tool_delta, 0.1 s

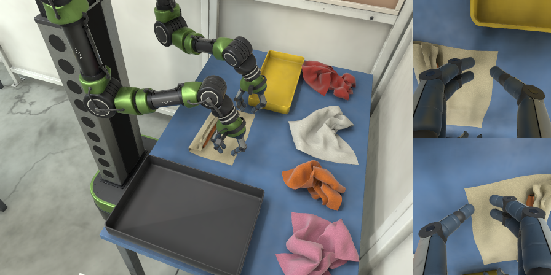R 69 845 681, -5 100 2, -90 -5 44, 22, tips 0 -20 145, 12 19 147, -12 19 146. L 155 845 878, -4 100 2, 93 5 -37, 22, tips 0 20 145, 12 -19 147, -12 -19 146. Base. Camera 892, 0 75 66, 100 0 0

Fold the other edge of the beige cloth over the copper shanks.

R500498500502500500500t500500500i500500500m500500500 L501502500499500500500t500501500i500500500m500500500 B500500500
